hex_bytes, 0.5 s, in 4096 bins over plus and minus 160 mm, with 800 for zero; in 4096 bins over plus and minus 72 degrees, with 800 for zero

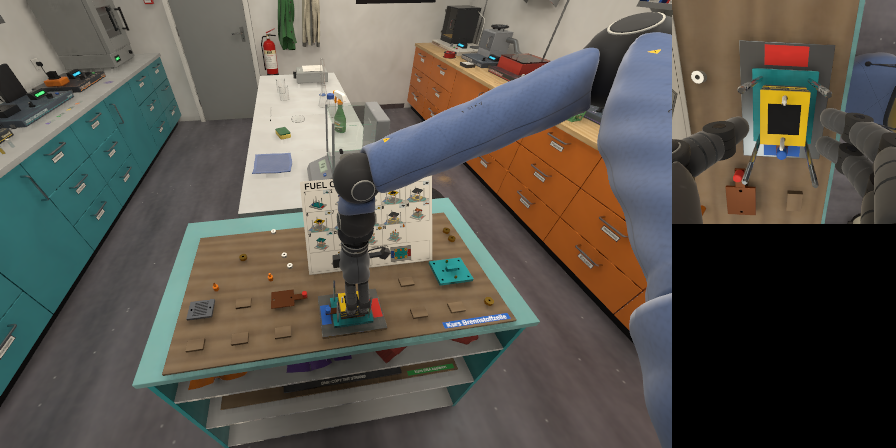R 41 639 432, 1 100 1, 14 1 -99, 68, tips 0 -46 176, 15 45 178, -15 44 178. Base. Head -4 42. Camera 755, 0 67 74, 100 0 0

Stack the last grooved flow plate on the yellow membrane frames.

5107884E28008008008CC800800800800800800800800800800800800800800
